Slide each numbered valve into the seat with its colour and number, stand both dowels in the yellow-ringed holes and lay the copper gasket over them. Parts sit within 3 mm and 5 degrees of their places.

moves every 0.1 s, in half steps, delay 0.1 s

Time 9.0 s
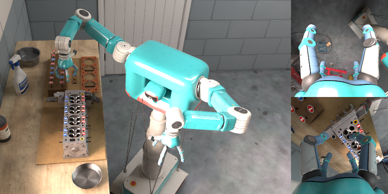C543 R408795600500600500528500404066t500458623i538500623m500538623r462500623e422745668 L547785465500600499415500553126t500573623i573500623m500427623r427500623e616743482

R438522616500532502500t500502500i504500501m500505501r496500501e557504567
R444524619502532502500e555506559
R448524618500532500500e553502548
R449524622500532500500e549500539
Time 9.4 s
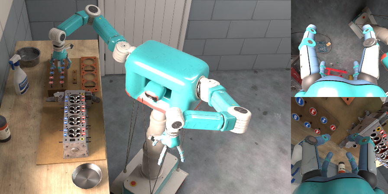C543 R395800625500600500504500400062t500462623i536500623m500537623r464500623e435745683 L547785465500600499415500553126t500573623i573500623m500427623r427500623e616743482

R452524621500532500500m500501500e541498529
R452524621502532500500i501500500r499500500e530500521
R451524622502532500500e521502515
R450522620500532502500e510504508
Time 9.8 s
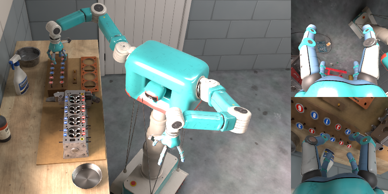C543 R384806652500600500479500402064t500461623i538500623m500539623r462500623e444745690 L547785465500600499415500553126t500573623i573500623m500427623r427500623e616743482

R452522621500532500500e500504502
R452524621500532500500e489508496
R450526618500532500500
R451528616502530502500
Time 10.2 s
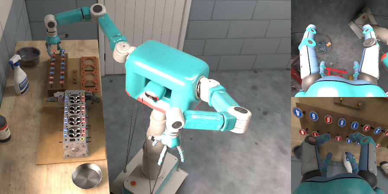C543 R374812678501600499456500410064t500461623i538500623m500539623r462500623e444746691 L547785465500600499415500553126t500573623i573500623m500427623r427500623e616743482

R457532607502528502500
R470538571500520500500
R485540534
R496526511502502502500
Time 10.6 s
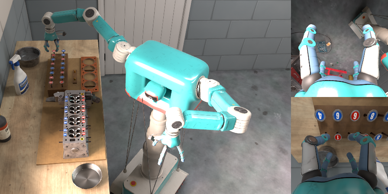C543 R366820697501600499442500419064t500461623i538500623m500539623r462500623e436750685 L547785465500600499415500553126t500573623i573500623m500427623r427500623e616743482

hold
hold
hold
hold
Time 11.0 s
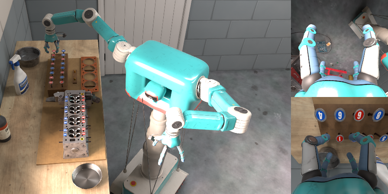C543 R366822698500600500441500419064t500461623i538500623m500539623r462500623e434751685 L547785465500600499415500553126t500573623i573500623m500427623r427500623e616743482

hold
L502496500
R502496502
hold
R500496500
hold
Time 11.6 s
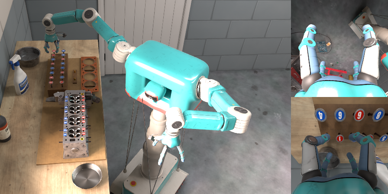C543 R366822698500600500441500419064t500461623i538500623m500539623r462500623e435751685 L547785465500600499415500553126t500573623i573500623m500427623r427500623e616743482

R500498500
R502502500t500505500i495500500m500495500r505500500
R502506500
R502514498t500505500i495500500m500495500r505500500
R502524498t500505500i495500500m500495500r505500500
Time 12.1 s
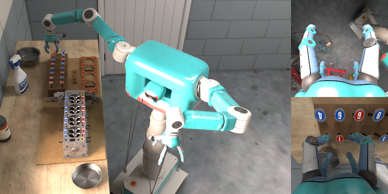C543 R366823697500600500441500419058t500464623i536500623m500536623r464500623e435751685 L547785465500600499415500553126t500573623i573500623m500427623r427500623e616743482

R500532498t500505500i495500500m500495500r505500500
R500536500t500505500i495500500m500495500r505500500
R500536500t500505500i495500500m500495500r505500500
R500534502t500505500i495500500m500495500r505500500
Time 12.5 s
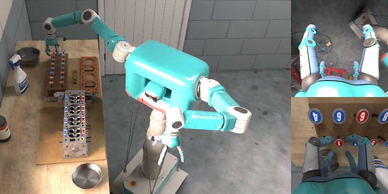C543 R366830697500600500441500419047t500470623i530500623m500531623r470500623e433752684 L547785465500600499415500553126t500573623i573500623m500427623r427500623e616743482

R500526502t500505500i495500500m500495500r505500500
R500518500t500505500i495500500m500495500r505500500e482490478
R502510500t500505500i495500500m500495500r505500500e483482476
Rt500505500i495500500m500495500r505500500e488492487
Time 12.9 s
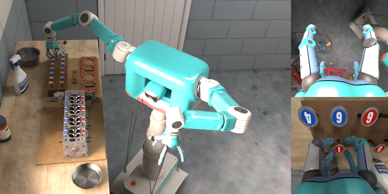C543 R366836697500600500441500419035t500476623i525500623m500525623r475500623e430752680 L547785465500600499415500553126t500573623i573500623m500427623r427500623e616743482

R500500500t500505500i495500500m500495500r505500500
Rt500505500i494500500m500495500r505500500 L502496502
Rt500505500i494500500m500495500r506500500
Rt500505500i494500500m500494500r506500500
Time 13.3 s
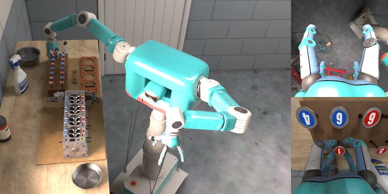C543 R366837697500600500441500419024t500482623i519500623m500520623r480500623e428751679 L548785465500600499415500553126t500573623i573500623m500427623r427500623e616743482

Rt500505500i494500500m500494500r506500500
Rt500505500i494500500m500494500r506500500
Rt500505500i494500500m500494500r506500500
Rt500505500i494500500m500494500r506500500
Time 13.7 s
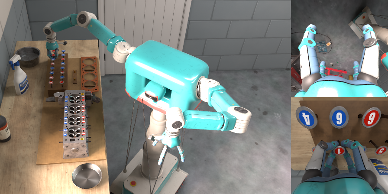C543 R366837697500600500441500419012t500488623i513500624m500514624r487500624e428751679 L548785465500600499415500553126t500573623i573500623m500427623r427500623e616743482

R502494500t500505499i494500499m500494499r506500499
R502486500t500505500i493500499m500494499r507500499
R502462500t500504497i493500496m500493496r507500496
R502434500t500510494i486500491m500484490r516500490
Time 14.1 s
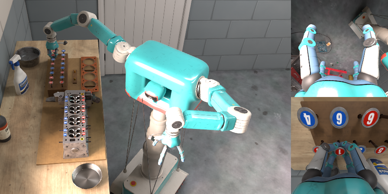C543 R366836697500600500441500419004t500492624i508500624m500510624r491500624e429751679 L547785465500600499415500553126t500573623i573500623m500427623r427500623e616743482

R502408502t500512492i483500488m500480487r519500487
R503392497t500512492i482500488r520500487
R508386481500500498500t500513492i481500487m500479486r521500486
R516394456499500496500t500514491i479500485m500477483r523500483
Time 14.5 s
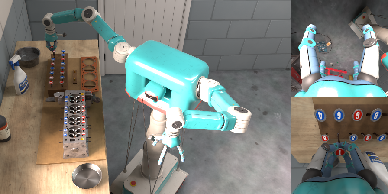C543 R366818697500600500441500419001t500494622i506500623m500508623r492500623e435747684 L548785465500600499415500553126t500573623i573500623m500427623r427500623e616743482

R525426422499500496500i478500484m500476482r524500482
R535460393499500496500
R540484380499500494500t500514491m500476483r524500483
R538492379499500494500
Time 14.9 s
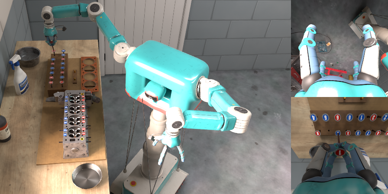C543 R371802681502600500441502419000t500494622i506500623m500508623r493500623e442741687 L548785465500600499415500553126t500573623i573500623m500427623r427500623e616743482

R539496377499500494500t500512493i482500488m500479487r521500486
R541496378499500494500t500510494i484500489m500482488r519500488
R541494378499500494500t500509495i485500491m500482489r518500489
R540494380497502493500i485500490
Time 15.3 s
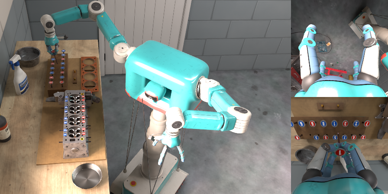C543 R380801654507600501441505419001t500494622i506500623m500508623r492500623e441739685 L548785465500600499415500553126t500573623i573500623m500427623r427500623e616743482

R540494380497502493500t500509494
R540494380499500494500
R541494378499500494500i485501490r518501488
R541494378499500494500t500508495i486501491m500481487r519501488
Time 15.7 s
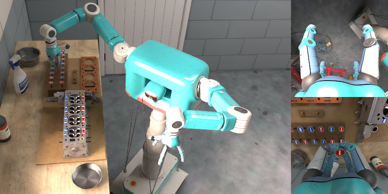C543 R389800628511599501441507419001t500495622i506500622m500509623r492500623e433741679 L548785465500600499415500553126t500573623i573500623m500427623r427500623e616743482

R540494380499500494500m499480487r519501488
R540494380499500494500i486501491m499480487r518501488
R540494380497500493500
R540494380t500507496i486501492m499480487r519501488e451522414
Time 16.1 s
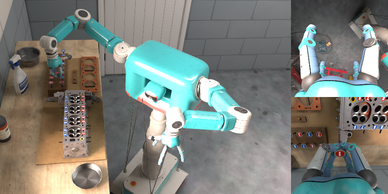C543 R398799601515599501442510419001t500495621i506500622m500509624r492500623e420746665 L548785465500600499415500553126t500573623i573500623m500427623r427500623e616743482

R540494380499502496500i485501491m499479486r518501488e457518405
R540494380499502494500i486502491m499479486r518502488e463518396
R540494382499500494500i486502491m499479486r519502488e471518387
R540494382499500494500i486502491m499479486r519502488e482516386
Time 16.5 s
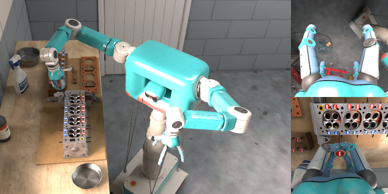C543 R406799574519598500441512420001t500495621i506500622m500509624r492500623e411751644 L548785465500600499415500553126t500573623i573500623m500427623r427500623e616743482

R540494380499500494500i486502491m499479486r519502488e492514384
R540494380499500496500i486502492m499479486r519502488
R540494380499500496500i486502492m499479486r519502488
R542496382499500494500t500508496i485502491m499478485r520502487
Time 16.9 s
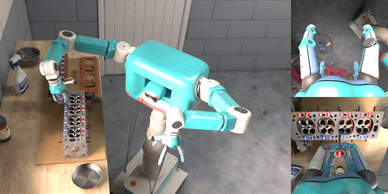C543 R415798547523597501442514420001t500495621i506500622m500509624r492500623e409754618 L547785465500600499415500553126t500573623i573500623m500427623r427500623e616743482

R541500386499500494500i485502491m499478485r520502487
R540510400499500496500t500509495i483503489m499476483r522502485
R532524437t500511493i481503487m499474480r524502482
R521532478t500509494i483503489m499475482r522503484
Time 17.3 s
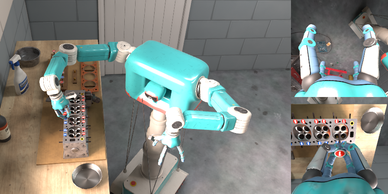C543 R424799522528596501443517420000t500495622i506500622m500509624r492500623e416757593 L547785465500600499415500553126t500573623i573500623m500427623r427500623e616743482

R510522500t500506496i486503491m499479486r519503487
R503506503i487503492m499480487r519503488
Ri487503492m499478485r519503488
Ri487503492m499478485r519503487
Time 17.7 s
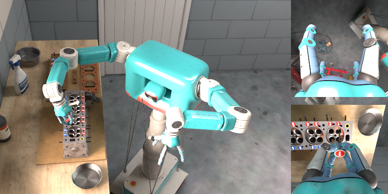C543 R427804519528596500443517420001t500495622i506500622m500509623r492500623e417759590 L547785465500600499415500553126t500573623i573500623m500427623r427500623e616743482

Ri487503492m499478485r519503487
Ri487503492m499478485r519503487
R501496504t500506497i487503492m499478485r519503487
Ri487503492m499478484r519503487
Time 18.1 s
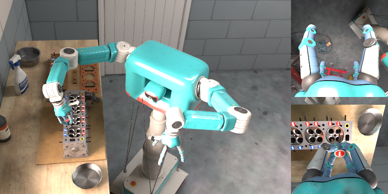C543 R427804519528596500443517420001t500495622i506500622m500509623r492500623e417759591 L547785465500600499415500553126t500573623i573500623m500427623r427500623e616743482

R502496502i487503492m499477484r519503487
R502496502i487504492m499477484r520503487
Ri487504492m499477484r520503487
R502496502i487504493m499477484r520503487
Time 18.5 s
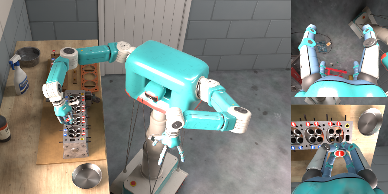C543 R427804519528596500443517420001t500495622i506500622m500509623r492500623e417759591 L547785465500600499415500553126t500573623i573500623m500427623r427500623e616743482

R506500501501500504500i487504493m499477484r520503487
R510508502502498511500i487504493m499477484r520504487e502490498
R516524501503498513500i487504492m499477484r520504486
R518538504i487504492m499477484r520504487
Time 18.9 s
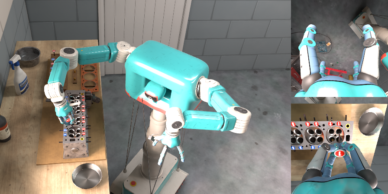C543 R427805519524597501443515419001t500495622i506500623m500509623r492500623e417758591 L547785465500600499415500553126t500573623i573500623m500427623r427500623e616743482

R518546504502500502500i487504492m499477483r520504486
R516544503i487504492m499477483r520504486
R518546504t500505497i487504492m499477483r520504486
R517546506i488504492m499477484r520504486
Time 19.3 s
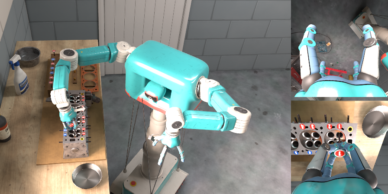C543 R431815520521598503443514419001t500495622i506500623m500509623r492500623e417762590 L547785465500600499415500553126t500573623i573500623m500427623r427500623e616743482

R513534505i488504492m499477484r520504486
R505514503i488504492m499477483r520504486
Ri488504493m498477484r520504486
R502496502i488504493m498477484r520504486
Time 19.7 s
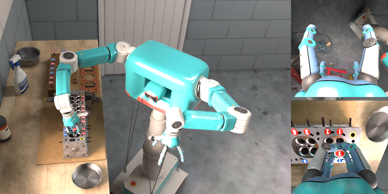C543 R433823520521598503443514419001t500495622i506500622m500509623r492500623e416766591 L547785465500600499415500553126t500573623i573500623m500427623r427500623e616743482

Ri489503494m498478485r519502487
R502498500t500502499i494502497m499489494r510502495
R502500500t500499500i500500499m500500501r499500500
R503502503t500498500i501500500m500501500r498500500
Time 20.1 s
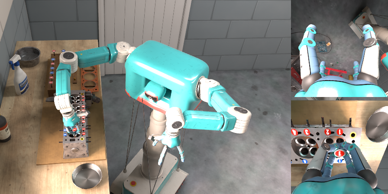C543 R433823520521598503443514419001t500494622i506500622m500509623r492500623e416766591 L547785465500600499415500553126t500573623i573500623m500427623r427500623e616743482

R503502503t500497500i503500500m500502500r498500500
R502502502500500502500t500496500i504500500m500503499r497500499
Rt500491500i510500500m500508498r492500499
Rt500483501i517500501m500516499r484500500
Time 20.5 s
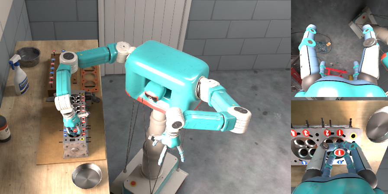C543 R434824520520598503443514419007t500491622i509500622m500512624r489500623e416766591 L547785465500600499415500553126t500573623i573500623m500427623r427500623e616743482

R502498502t500482501i519500501m500517500r483500500
R497486503
R490464508t500493500
R474458533500500502500
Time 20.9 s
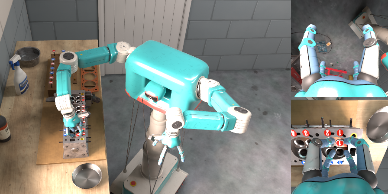C543 R434823520520598503443514419040t500473623i526500623m500527623r474500623e416766591 L547785465500600499415500553126t500573623i573500623m500427623r427500623e616743482

R458470573499500504500m500501500e470474571
R448486601499500504500r499500500e465478597
R444496611499500506500e470482610
R445500611501500506500
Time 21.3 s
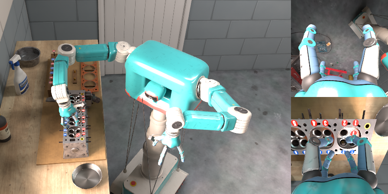C543 R425817534518598502442512419046t500470623i529500623m500530623r471500623e411761605 L547785465500600499415500553126t500573623i573500623m500427623r427500623e616743482

R446500609501500506500
R444498609499500506500
R445500611499500506500
R445500611501500506500
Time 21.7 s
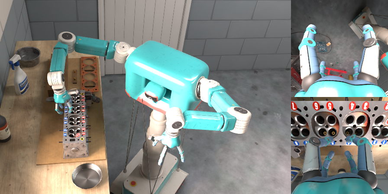C543 R413818557513599501442509419046t500470623i529500623m500530623r470500623e408758629 L547785465500600499415500553126t500573623i573500623m500427623r427500623e616743482

R446500609501500506500
R444500609501500506500
R444500609499500506500
R446500609499500506500
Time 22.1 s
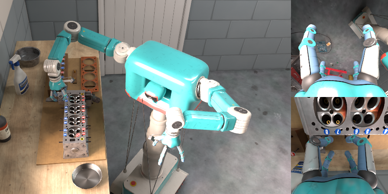C543 R400818581508600501441506419046t500470623i529500623m500530623r470500623e412754650 L547785465500600499415500553126t500573623i573500623m500427623r427500623e616743482

R445500611501500506500
R444502609501500506500
R444506609499500506500
R447516603499500506500
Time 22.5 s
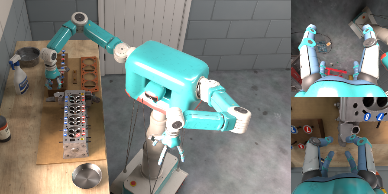C543 R388819605504600500441503419046t500470623i529500623m500530623r470500623e420748666 L548785465500600499415500553126t500573623i573500623m500427623r427500623e616743482

R450528598501500506500
R464536570501500504500
R483542533
R496532507
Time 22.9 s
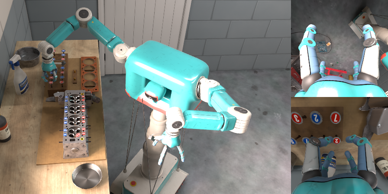C543 R378825625501600500441500419046t500470623i529500623m500530623r470500623e426745672 L548785465500600499415500553126t500573623i573500623m500427623r427500623e616743482

R502514500
hold
hold
hold
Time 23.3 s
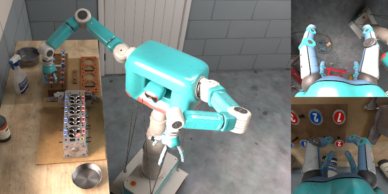C543 R377829626500600500441500419046t500470623i529500623m500530623r470500623e425746671 L548785465500600499415500553126t500573623i573500623m500427623r427500623e616743482

hold
hold
R500498500
hold
R500498500
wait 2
R500514500t500504500i495500500m500495500r505500500
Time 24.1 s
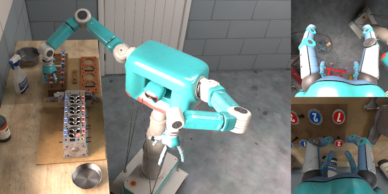C543 R377829626500600500441500419046t500470623i529500623m500530623r470500623e425746671 L548785465500600499415500553126t500573623i573500623m500427623r427500623e616743482

R498530500
R500534502t500504500i495500500m500495500
R500528502t500504500i495500500m500494500r505500500
R502514502t500504500i495500500m500494500r505500500
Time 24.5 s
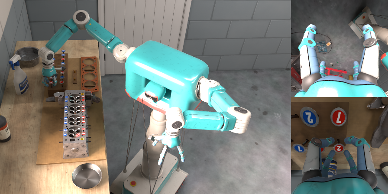C543 R377835626500600500441501419037t500475623i525500623m500525623r475500623e423747670 L547785465500600499415500553126t500573623i573500623m500427623r427500623e616743482

R502504500t500504500i495500500m500494500
R502500500t500504500i494500500m500494500r505500500
Rt500504500i494500500m500494500r505500500
Rt500504500i494500500m500494500r505500500
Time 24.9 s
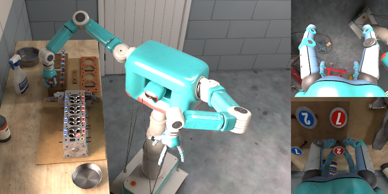C543 R377837626500600500441500419026t500479623i519500623m500519624r480500623e422748669 L548785465500600499415500553126t500573623i573500623m500427623r427500623e616743482

Rt500504500i494500499m500494499r505500500
R500494502t500504500i494500499m500494499r505500500
R500488502t500504500i494500500m500494500r505500500
R500464500t500504500m500495500r505500500
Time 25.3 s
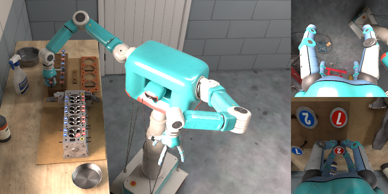C543 R377837626500600500441500419014t500484623i512500623m500512623r485500623e422748669 L548785465500600499415500553126t500573623i573500623m500427623r427500623e616743482

R502436500t500504500i495500500m500495500r505500500
R502408502t500499500i494500500m500499500r505500500
R502392498t500499500i494500500r506500500
R509388486i496500499r504500499
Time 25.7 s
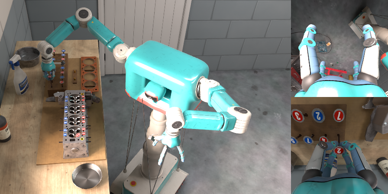C543 R377822626500600500441500419009t500486623i508500624m500509624r490500624e426745672 L548785465500600499415500553126t500573623i573500623m500427623r427500623e616743482

R517394467500500498500t500508497i490500493m500489494r510500494
R532424437499500494500t500514493i481500486m500480487r518500487
R544456409500500492500t500517490i476500481m500475482r524500482
R549480394500500490500t500513492i477500483m500478485
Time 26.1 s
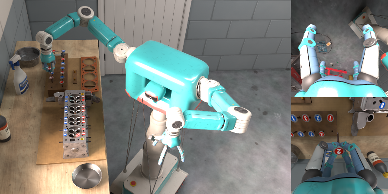C543 R382803615503600500441502419002t500490621i506500622m500506622r492500622e427743672 L548785465500600499415500553126t500573623i573500623m500427623r427500623e616743482

R550490390500500490500m500479486
R552494391500500490500i478500484m500480486e454522431
R552494391500500492500m500479485r522500485
R552492391500500492500
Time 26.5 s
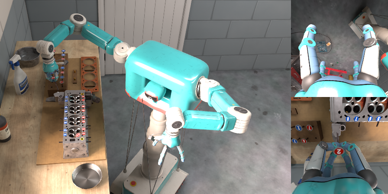C543 R393801591510600500441506419001t500491621i506500622m500505622r493500622e417748660 L547784465500600499415500553126t500573623i573500623m500427623r427500623e616743482

R552494391500500490500
R550492390498500489500
R552494391498500491500
R552492392500500492500e489512397
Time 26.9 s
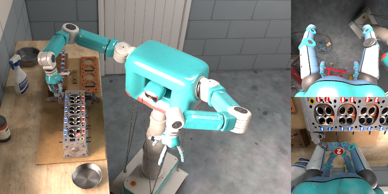C543 R404800567517599500442510419001t500491621i506500622m500505622r493500622e409753640 L547785465500600499415500553126t500573623i573500623m500427623r427500623e616743482

R552492392500500492500e498506395
R552492392498500491500m500479484
R552496392498500491500
R552502399500500492500
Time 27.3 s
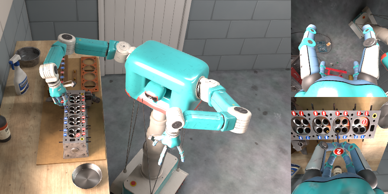C543 R416799543523597500443514419001t500491621i506500622m500505621r493500622e409755617 L548785465500600499415500553126t500573623i573500623m500427623r427500623e616743482

R550510410500500492500
R536522444
R523530478
R510520500
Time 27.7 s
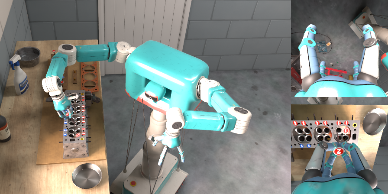C543 R425803526528596501443517419001t500491621i506500622m500505621r493500622e413759598 L548785465500600499415500553126t500573623i573500623m500427623r427500623e616743482

R505506503m500478484
R502498502i479501485m500478483r521501485
hold
hold
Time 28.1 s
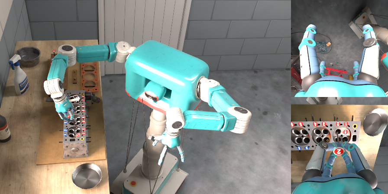C543 R426805526527596500443516419001t500491621i506500622m500505621r493500622e413760598 L548785465500600499415500553126t500573623i573500623m500427623r427500623e616743482

hold
hold
R501496504
hold
hold
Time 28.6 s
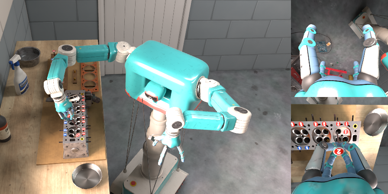C543 R426805527527596500443516419001t500491621i506500622m500505621r493500622e413760598 L547785465500600499415500553126t500573623i573500623m500427623r427500623e616743482

hold
R504504499498500502500t500512493i479501485m500477482r521501486
R506514499495502505500
R510524502497502505500
